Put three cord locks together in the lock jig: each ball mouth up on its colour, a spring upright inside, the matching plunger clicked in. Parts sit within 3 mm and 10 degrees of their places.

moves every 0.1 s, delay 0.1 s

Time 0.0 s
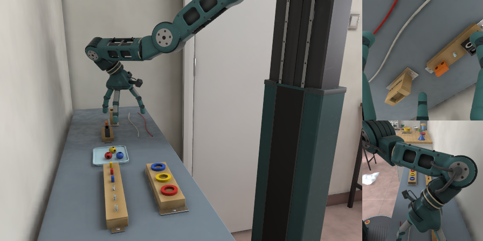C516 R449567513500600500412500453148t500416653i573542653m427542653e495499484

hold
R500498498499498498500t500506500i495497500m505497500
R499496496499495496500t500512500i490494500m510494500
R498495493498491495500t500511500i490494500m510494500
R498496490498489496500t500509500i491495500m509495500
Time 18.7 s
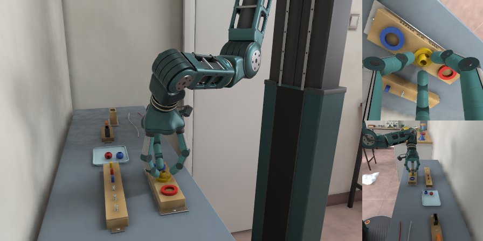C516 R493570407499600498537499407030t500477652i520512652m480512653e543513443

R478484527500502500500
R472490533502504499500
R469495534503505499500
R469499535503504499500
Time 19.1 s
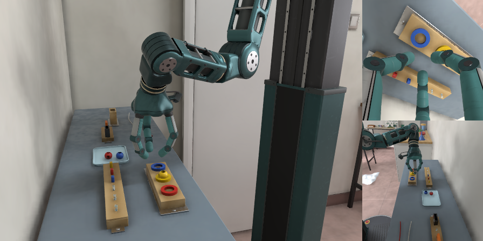C516 R484564419499600498534499406030t500477652i520512652m480512653e539512446

R470501536501503499500
R470502536500502500500
R471505536
R472507533501502501500
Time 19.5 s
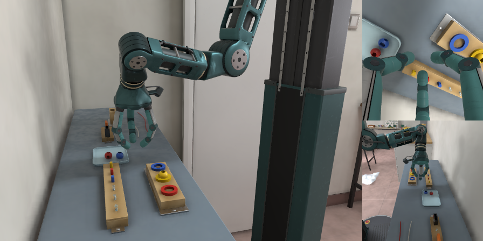C516 R471564434501600499530499405030t500477652i520512652m480512653e533511449

R475509529
R481511523501502501500
R488512515
R494509507500501500500
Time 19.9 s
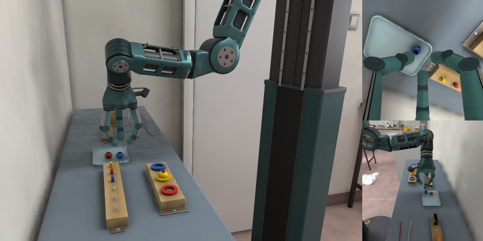C516 R461568446500600500527500404030t500477652i520512652m480512653e528510451

R498504502
hold
hold
R500507500
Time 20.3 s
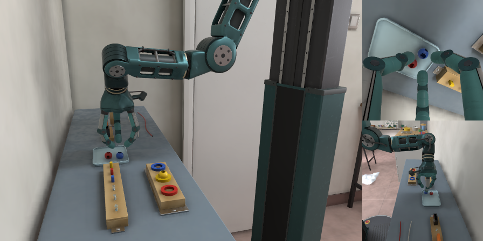C516 R461570447500600500527500404030t500477652i520512652m480512653e527510451

R500513500
R499516500
R499515499
R500513499
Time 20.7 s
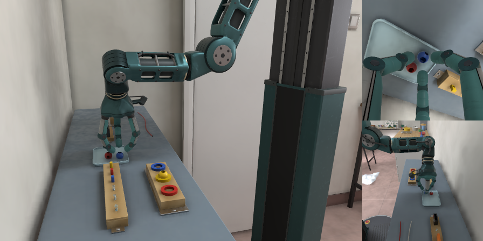C516 R460575447500600500527500404030t500477652i520512652m480512653e527509451

R501509500
R501505500
hold
R500500500
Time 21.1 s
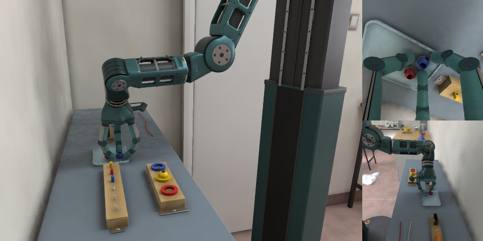C516 R460579446500600500527500404030t500477652i520512652m480512653e526509451

hold
Rt500502500i498499500m503498499
Rt500505500i496498500m505497500
hold
Rt500505500i496498500m504498500
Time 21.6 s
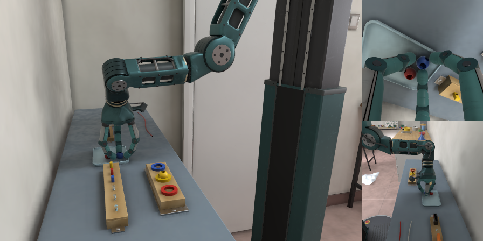C516 R460579446500600500527500404022t500481652i517510652m484509653e526509451

Rt500505500i496498500m505497500
Rt500505500i496498500m505497500
Rt500502499i497498498m504498498
Rt500505497i493496496m508496495
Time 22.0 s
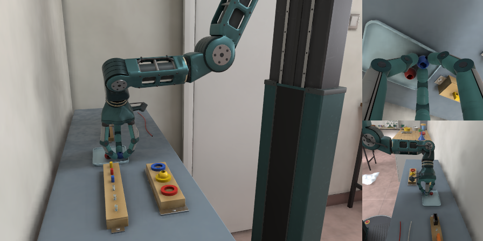C516 R460578446500600500527500404018t500483653i516509653m485508654e526509451

Rt500507496i490494495m510494494
Rt500505497i493496496m507496496
R500499500m507496496
R500496500500499500500
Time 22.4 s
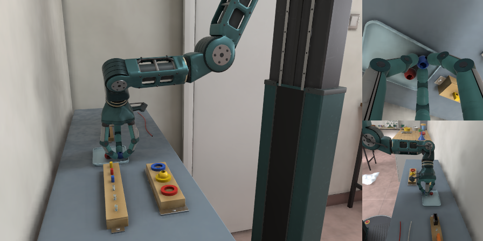C516 R460579446500600500527500404017t500483652i515509652m486508652e526509451

R500490500500498500500t500505498
R502482498500497500500
R506475494500497500500t500506498i493496497m508496496
R515472487500496500500i492495496
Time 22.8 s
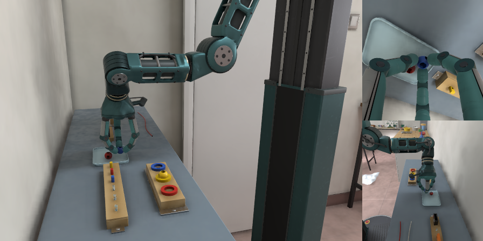C516 R461572445500600500530500405017t500483652i515509652m486508652e529510451

R524474480500496500500t500507497m509495495
R531482474500497500500i491494495
R534489471500497500500t500508496i490494495m510494494
R535496470500497500500m510494495
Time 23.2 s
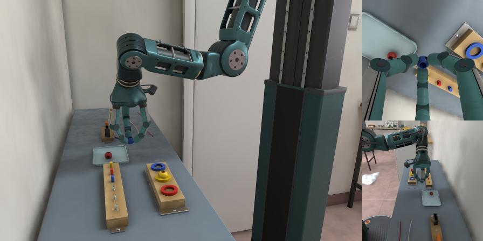C516 R474563435499600500535500406017t500484652i515509652m486508652e538513450

R533500470500497499500
R531503473500497499500
R528505476500497499500
R520507483500496500500
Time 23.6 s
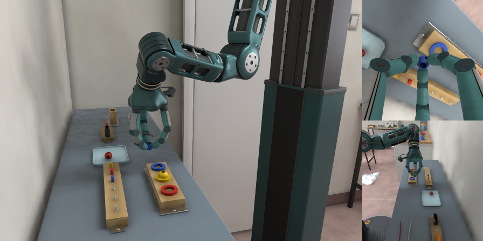C516 R487564424500600501539501408017t500484652i515509652m486508652e544514450

R512508489
R506506495499498499500
hold
hold
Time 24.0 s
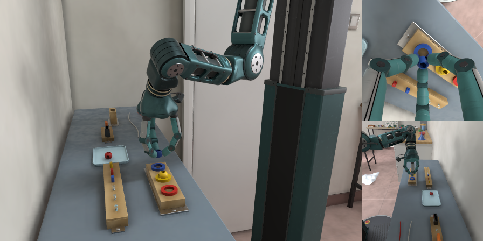C516 R490566421500600500542500409017t500484652i515509652m486508652e546514450

hold
R499505500
R499511499
R499513499
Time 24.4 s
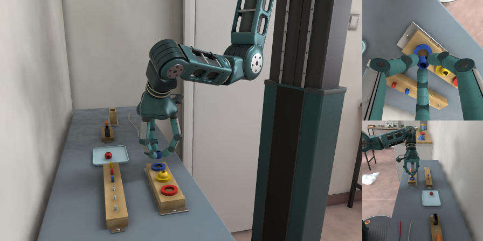C516 R490569421500600500542500409017t500484652i515509652m486508652e546514450

R500513500
R500510500
R500507500
R500503500
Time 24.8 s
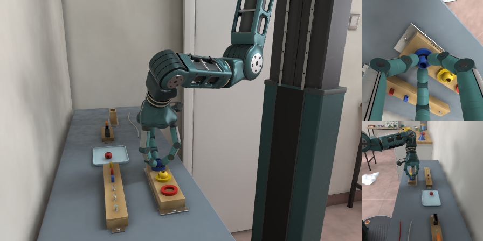C516 R490573421500600500542500409017t500484652i515509652m486508652e546514450

R500501500
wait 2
Rt500504499i495497498m505497498
Rt500501500i499500500m501500500
Rt500499500i501500500m499500500
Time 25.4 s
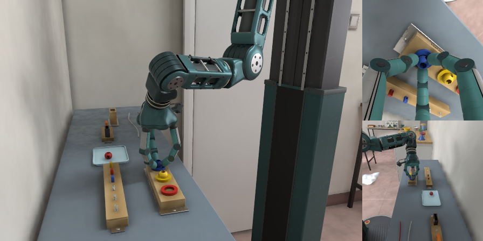C516 R490573421500600500542500409018t500483652i516509652m486508653e546514450

Rt500499500i501501500m499501500
Rt500498499i502501499m498501499
Rt500497499i502501499m498501499
Rt500495500i504502500m495503500
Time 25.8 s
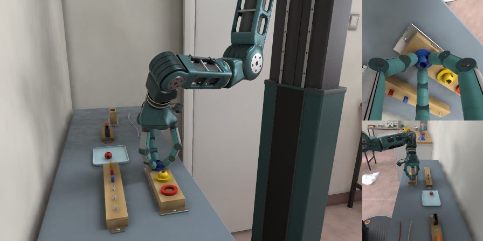C516 R490573421500600500542500409022t500481652i518510652m484509652e546514450

Ri503502501
hold
hold
R500498500t500499500
R500493500
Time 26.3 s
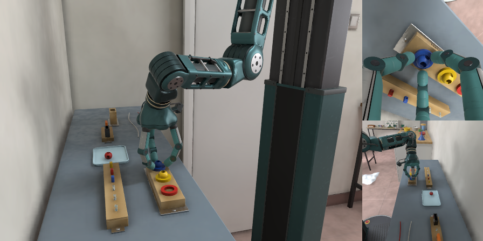C516 R490573421500600500542500409030t500477652i520512652m480512652e546514450

R497487502500502500500
R492481506500507500500
R483480511500511501500
R475485517500514500500
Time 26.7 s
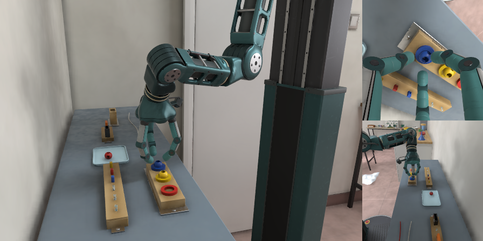C516 R488567422500600500536500407031t500476652i520512652m480512652e543514449

R470490521500515500500
R468495522500516500500
R468498522500516500500
R468500522501516500500
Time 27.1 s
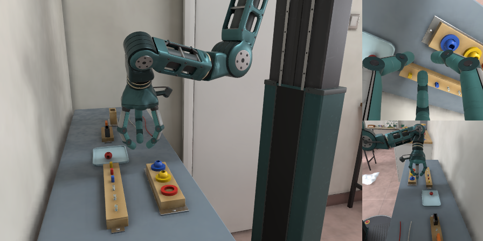C516 R475563431500600499515499401031t500476652i520512652m480512652e533511447

R468502522501516500500
R468505522500516500500
R469507521500516500500
R470509521501517501500
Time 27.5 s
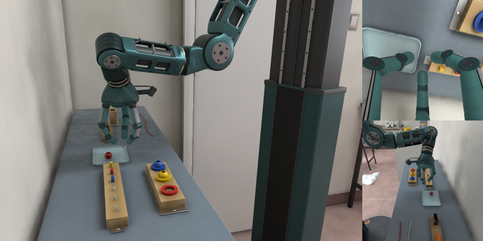C516 R462565440500600499491500400031t500476652i520512652m480512652e519505447

R476511516501516501500
R484512511500515500500
R492509505500511500500
hold
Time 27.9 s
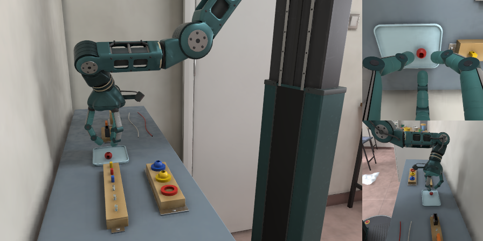C516 R453569446500600500471500404031t500476652i520512652m480512652e510500448

R500501500
hold
hold
R500507500500501500500
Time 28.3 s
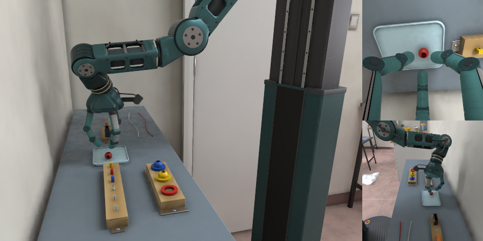C516 R452570446500600500467500406031t500476652i520512652m480512652e508498447

R500513499
R500516499500501500500
R500515500
R500512500
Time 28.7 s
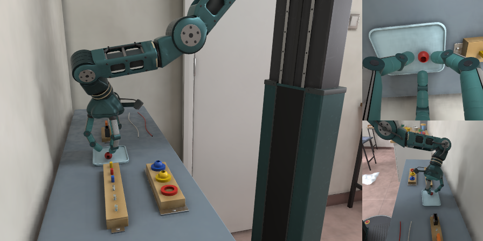C516 R452576446500600500466500406031t500476652i520512652m480512652e506496447

R500509500
R500505500
hold
hold
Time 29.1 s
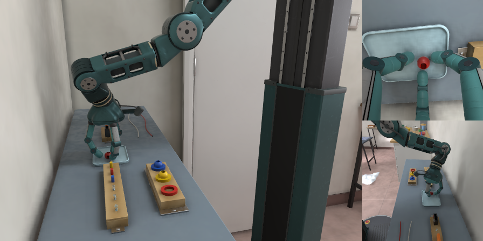C516 R452579446500600500466500406031t500476652i520512652m480512652e505495446

Rt500502500i498499500m502499500
Rt500504500i496498500m504498500
Rt500504500i496497500m504498500
Rt500504500i496497500m504497500
Rt500504500i495497500m504497500
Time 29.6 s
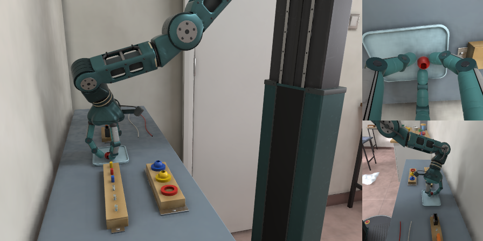C516 R452579446500600500466500406022t500481652i516509653m483510653e505495446

Rt500504500i495497500m504497500
Rt500500501i499499499m501499499
Rt500503498i495497497m505497497
Rt500506497i491495495m509495495
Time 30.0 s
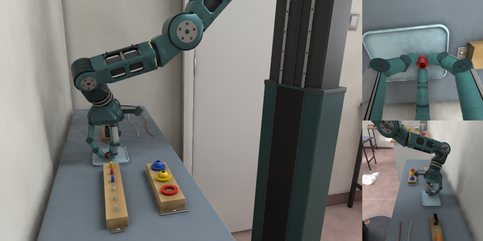C516 R452579446500600500466500406019t500482653i515509653m485509653e505495446

Rt500509496i489493494m511493494
R500499500
R500496500500496500500
R501491499500491500500
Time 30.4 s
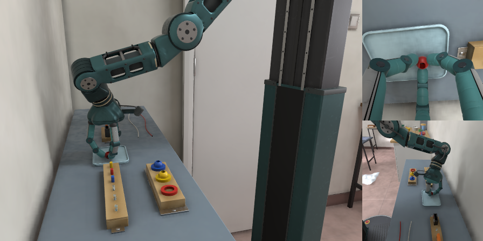C516 R452578446500600500468500405016t500483652i514508652m486508652e506496447

R504483495500486500500
R508477491500483500500
R512477486500482500500
R516481482500481500500
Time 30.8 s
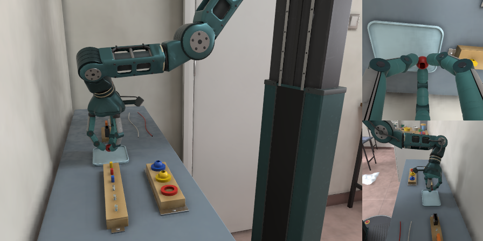C516 R455570443500600500490500401016t500483652i514508652m486508652e515503447

R518486479500481500500
R519490477500482500500
R520493476500482500500
R520495476500482500500
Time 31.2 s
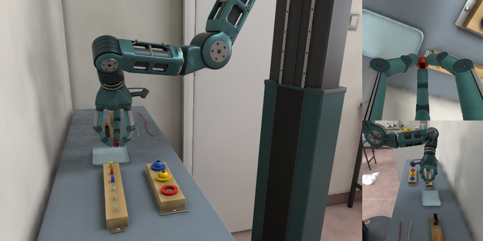C516 R463565433500600500517500401016t500483652i514508652m486508652e526508445

R520496476500482500500
R520497476500481500500
R520498476500481499500
R520498476500482499500
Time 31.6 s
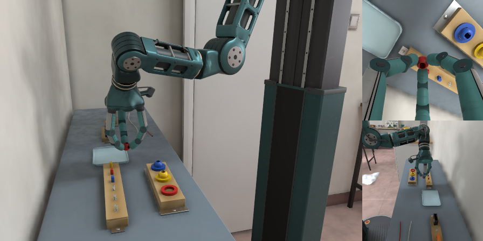C516 R472563423500600501543501410016t500483652i514508652m486508652e534511445

R520499475499482500500
R521500476499482500500
R521500476500482500500
R520500476500482500500
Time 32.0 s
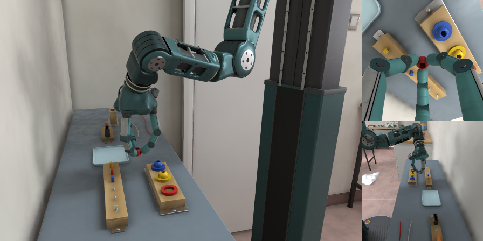C516 R479563414500600500563500422016t500483652i514508652m486508652e539512444

R520500476499482500500
R520501476499482499500
R520502476500482499500
R520502476500482500500
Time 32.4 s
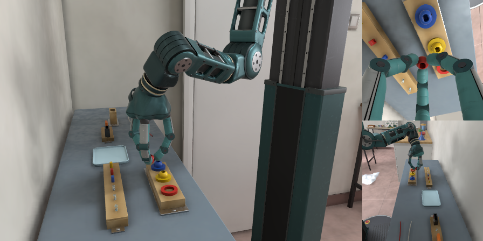C516 R489563403500600500583500444016t500483652i514508652m486508652e544513444

R520503476500482500500
R519504477500482500500
R515506482499483500500
R511507488499486500500
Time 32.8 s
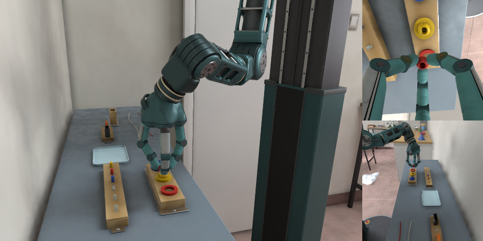C516 R496565394499600501594501465016t500483652i514508652m486508652e547513443

R506504494499492500500
R501501498
hold
hold
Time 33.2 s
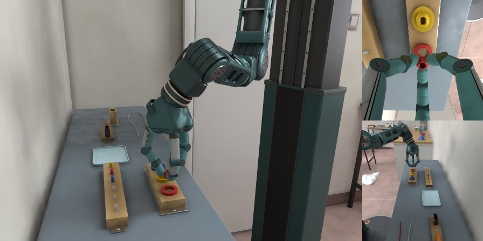C516 R498566392499600500597500475016t500483652i514508652m486508652e549514444

R500505500500499499500
R501511500
R501514500500499500500
R501514501
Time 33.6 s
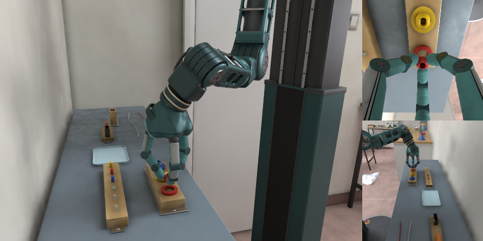C516 R498570392500600500597500476016t500483652i514508652m486508652e549514445

R500510500
R500507500
hold
hold
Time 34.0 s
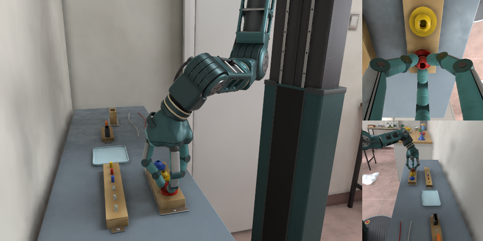C516 R498573392500600500597500476016t500483652i514508652m486508652e549514445

hold
Rt500504498i495497497m505497498
Rt500499500i499500500m501500500
Ri501500500m499500500
Rt500499500i501501500m499501500
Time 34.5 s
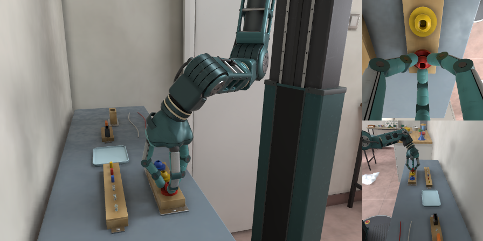C516 R498573392500600500597500476019t500482652i515509653m485509653e549514445

Rt500498500i502501500m498501500
Rt500498500i502501500
Ri502501500m498501500
Rt500499500i502501500
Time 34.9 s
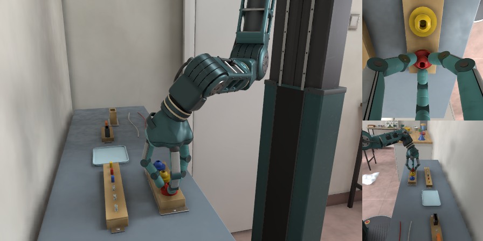C516 R498573392500600500597500476023t500480652i517510653m483510653e549514445

Rt500499500
hold
R499498500
R499494500
R497487499500502500500
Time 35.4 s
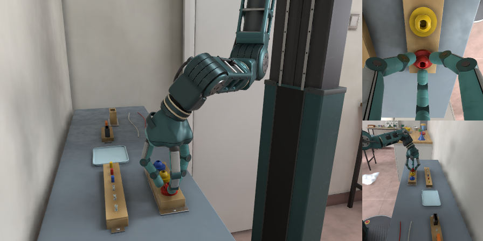C516 R498572392500600500597500476026t500479652i518511653m482510653e549514445

R492479498500506500500
R483478495500511500500
R472483492501514500500
R464491490501516500500
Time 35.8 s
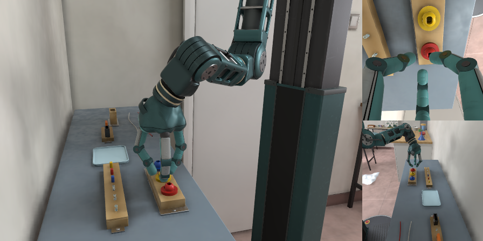C516 R493565391500600499594500465026t500479652i518511653m482510653e546513442

R461497490500516500500
R462503490500516500500
R464507490500516500500
R472510492500516500500
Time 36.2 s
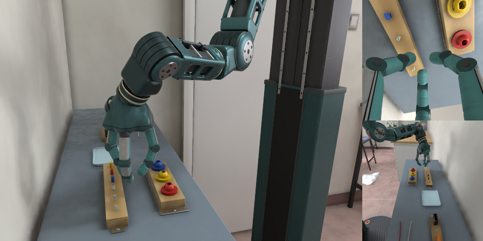C516 R475565386500600500582500442026t500479652i518511653m482510653e531503427

R482512495500515501500
R492510497500511501500
hold
hold
